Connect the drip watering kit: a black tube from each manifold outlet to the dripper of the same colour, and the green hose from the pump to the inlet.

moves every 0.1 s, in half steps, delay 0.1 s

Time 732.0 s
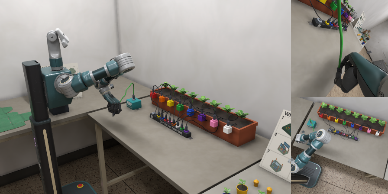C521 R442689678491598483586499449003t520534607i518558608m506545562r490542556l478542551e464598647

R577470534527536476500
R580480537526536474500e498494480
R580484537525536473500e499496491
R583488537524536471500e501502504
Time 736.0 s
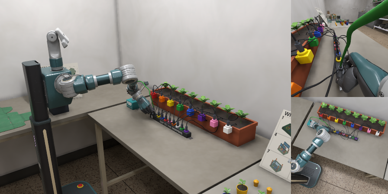C521 R506700701562578507515497401001t516538603i518561608m506545562r490543556l478542551e467618658

R491524511t505521487i506472481
hold
hold
hold
R491514509t504519489i505474485m500500501r499500501
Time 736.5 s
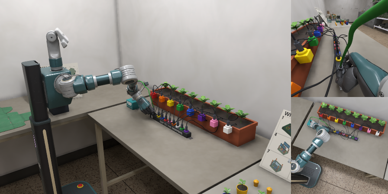C521 R506701701562578507515498401000t517538603i519561606m506545562r490543556l478542551e467619659

R491506504t502510496i502483493m500499505r499500503l500500502
R491500501t501497502i500497499m500499508r500498508l501497505
R491496501t501491504i499504501m500499511r500498506l501498507
R491496501t500490504i497505501
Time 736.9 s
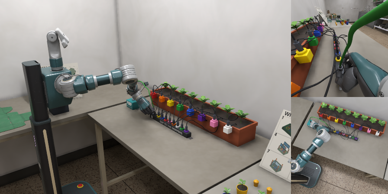C521 R506701701561579508515498401001t518536605i520562607m506544568r490541561l479540555e467618658

R492496503t500492502r500500502l500500503
R494492499501500492500t500498500i498501500m500500501r500500502l500500502
R498486497503500483500t500501499r500500502
R499480496507500475500i499499499r500500502
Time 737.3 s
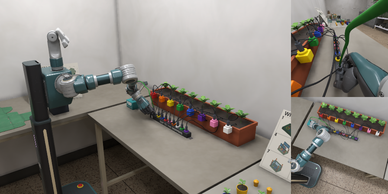C521 R505700701563577508516498401012t518528607i517567609m506544574r490541564l478539559e467618658

R499478496508500473500i500498499
R500478493506500471500
R499480496505500472500
R500482497506500477500
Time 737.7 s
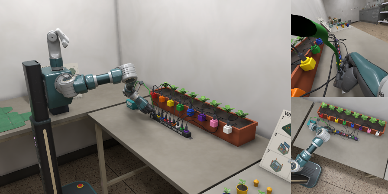C521 R506695700576563511515499401010t518529607i517565608m506544574r490541566l478539560e467617658

R499486498505500482500
R499490498502500489500
R497496500
hold
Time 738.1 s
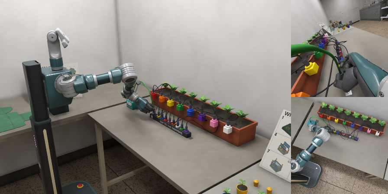C521 R507692699583555513515500401010t518529607i517565608m506544574r490541566l478539560e466616659

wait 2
R497498500t500502499i500497500
Rt500504499i501495500
R497496500t500504500
Ri501496500
Rt500502500
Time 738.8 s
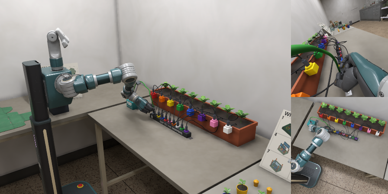C521 R507692699583555513515499401005t518532606i518561608m506544574r490541566l478539560e466616659

R497500500t500502500i500498500
R497504500t500500499i500498499
R497508500t501505497i501493497m500500498r500500498l500500498
R497514502t501511494i502488494m500500497r500500497l501500497
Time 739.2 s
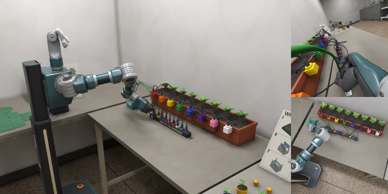C521 R507692699583554513515499401002t518534606i519559608m506544574r490541566l478539560e466616659

R498516504m500500497
R499522506t499499502i499504502m500500502r500500502l500500502
R497530507t498498503i499505503m500500502r500500502l500500502
R497536507i499506503m500500502r500500502
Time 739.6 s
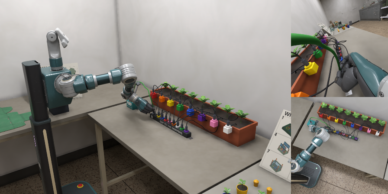C521 R507693700584553512515500401000t519537604i519555605m506544572r490541563l479539557e466618660

R496540505t497497504i498505504m500500501r500500501
R497534502
R492532503t500501500i498505504
Rt501506497i499500503m500500499r500500499l500500499
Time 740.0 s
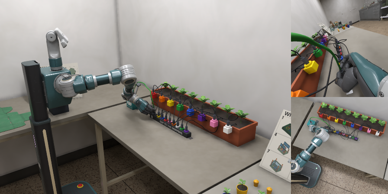C521 R508695700584553512515499401001t517534608i520558604m506543574r490541566l479539559e466620661

Rt502510495i500497501m500500497r500500497l500500497
Rt502512493i500493500l501500497
R491524501t502515491i501490498m500500497r500500497
R492512499m500500497r500500497l501501498
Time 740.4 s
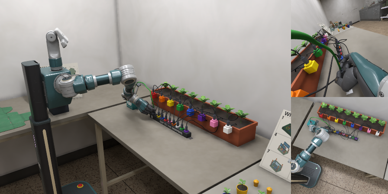C521 R508695700584553512515499401000t519537606i520558604m506544572r490540563l479539556e466620661

R490502497i501490497m500500497l501501498
R490488497m500500497r500500497l500500498
R490484497t499509495i500493498m500500497l500500498
R490484497t499507496i499495499m500500497r500501497l500500498
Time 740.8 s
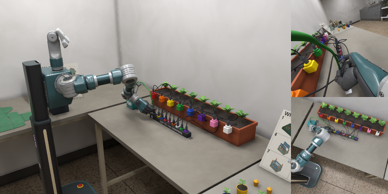C521 R507695700582555513516499401000t520539606i521557605m506544568r490540560l479540554e466619660

Rt499505497i499496499m500500497l500501498
Rt499505497i499497499m500500497r500501498l500501498
Rt500504497i500498499m500501498r500501499
Rt500503498i500498499m500501500l500501500
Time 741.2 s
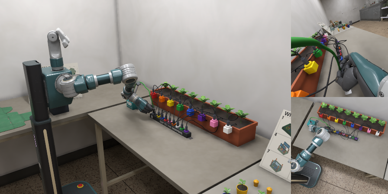C521 R507694700583555513515499401000t517538607i519557607m506544564r490541557l478541552e466618659

Rt500499500i500502501m500500502r499500501l500500501
R497498500t499489503i498512503m500499506r500499504l501499503
Rt498480503i497521503m500498508r500499508l501498506
Rt498478502i497520502m500499507r500499507l500499504
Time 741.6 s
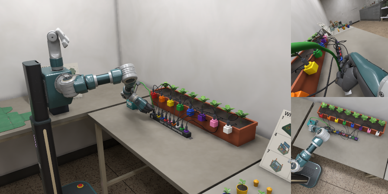C521 R507693700583554512515499401006t517533609i518564609m506543568r490541559l479540553e466617659

Rt499486500m500501505
Rt499493499r500500502l500500502
R489488498
R478476496t500498500
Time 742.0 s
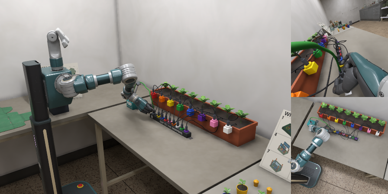C521 R507693700583555512515499401032t515515609i515580611m506544574r490540565l478540558e466618659

R461460490501498502500l500500501
R446452486499496506500l500500501
R433444478499494508500e496450473
R421440475498494511500
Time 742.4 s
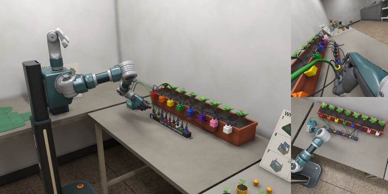C521 R498685698581557514517500402034t515513610i515580610m506544574r490540566l478539559e466612656

R415438469496492512500
R412440469496490515500
R415444467494488516500e483438468
R417448468494488516500e477432477
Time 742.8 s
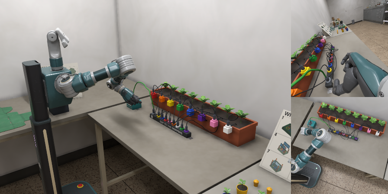C521 R481674692574564518524500403034t515513610i515580610m506544574r490540566l478539559e465602649

R425454470494490516500e470432485
R437464476495492513500e474442487
R453474482495494511500e479458488
R466482487496496508500e489478488
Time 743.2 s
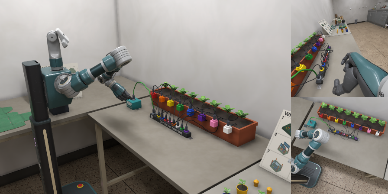C521 R467666687566572521531500405034t515513610i515580610m506544574r490540566l478539559e460589645

R480490492e498490490
R490496497500500503500
hold
R498500501500500500500
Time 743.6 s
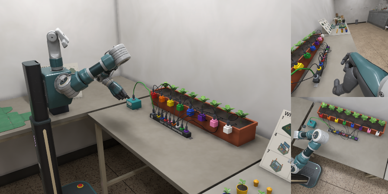C521 R464664686563574521532500405034t515513610i515580610m506544574r490540566l478539559e458586644

hold
hold
hold
hold
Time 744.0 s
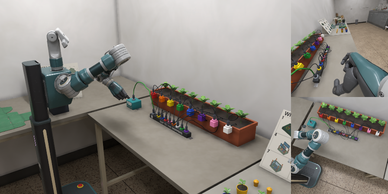C521 R464664686563574521532500405034t515513610i515580610m506544574r490540566l478539559e458586644

hold
hold
hold
hold
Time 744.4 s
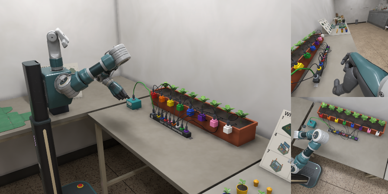C521 R464664686563574521532500405034t515513610i515580610m506544574r490540566l478539559e458586644

done
